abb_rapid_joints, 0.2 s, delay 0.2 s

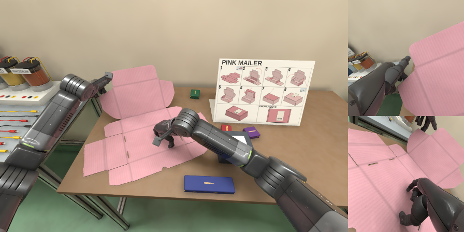R joints 51 16 -60 96 37 -72 23, 481 46 13, 1 1 -100, 75 66 2, 40, tips 11 11 120, 15 88 122, 6 44 74, -10 40 66, -22 39 60. L joints 51 37 -32 86 23 -70 55, 657 321 125, 33 -13 -93, -86 -46 -24, 0, tips 65 -96 80, 20 -55 124, 5 -67 102, -9 -33 67, -22 -33 62. Torso joints 308. Base. Head 0 42. Camera 88 1 543, 72 0 -69, 0 -100 0
T_ROB_R: MoveAbsJ [51.3,15.5,-60.0,96.4,37.0,-72.1,22.9], vmax, fine, tool0;
T_ROB_R: g_MoveTo 39.8;
T_ROB_R: Set_thumb [10.7,11.2,119.5];
T_ROB_R: Set_index [15.0,88.4,122.1];
T_ROB_R: Set_middle [6.0,43.6,74.3];
T_ROB_R: Set_ring [-9.9,40.0,65.9];
T_ROB_R: Set_little [-21.6,39.0,60.0];
T_ROB_L: MoveAbsJ [51.4,36.9,-31.7,85.7,22.7,-70.0,54.6], vmax, fine, tool0;
T_ROB_L: g_MoveTo 0.0;
T_ROB_L: Set_thumb [64.5,-96.1,79.9];
T_ROB_L: Set_index [20.1,-55.1,123.7];
T_ROB_L: Set_middle [5.2,-67.2,101.9];
T_ROB_L: Set_ring [-9.2,-32.8,66.9];
T_ROB_L: Set_little [-22.2,-32.9,62.0];
Set_torso [307.7];
Set_base [0.0,0.0,0.0];
Set_head [-0.1,42.0];

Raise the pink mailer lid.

T_ROB_R: MoveAbsJ [50.6,15.6,-60.5,95.4,36.8,-71.3,22.5], vmax, fine, tool0;
T_ROB_R: g_MoveTo 40.5;
T_ROB_R: Set_thumb [11.7,11.0,120.5];
T_ROB_R: Set_index [15.9,88.2,122.1];
T_ROB_R: Set_middle [5.9,43.3,75.0];
T_ROB_R: Set_ring [-10.7,40.1,66.1];
T_ROB_R: Set_little [-21.3,39.0,60.1];
T_ROB_L: MoveAbsJ [51.5,37.0,-31.5,85.6,23.1,-70.1,54.4], vmax, fine, tool0;
T_ROB_L: Set_thumb [63.8,-96.2,79.9];
T_ROB_L: Set_index [24.2,-66.4,127.1];
T_ROB_L: Set_middle [4.5,-67.8,101.9];
T_ROB_L: Set_ring [-9.2,-32.8,66.8];
T_ROB_L: Set_little [-22.2,-32.8,62.0];
